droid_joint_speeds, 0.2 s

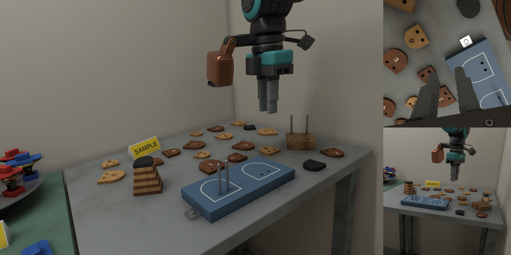R joints -12 -5 106 1 78 -88, 595 113 142, 0 1 -100, -99 -16 0, 22. Camera 93 328 263, 96 -7 -28, -10 -99 -11

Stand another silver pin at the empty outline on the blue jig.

[0.37, 0.26, -0.21, 0.01, -0.06, 0.05, 0.80]
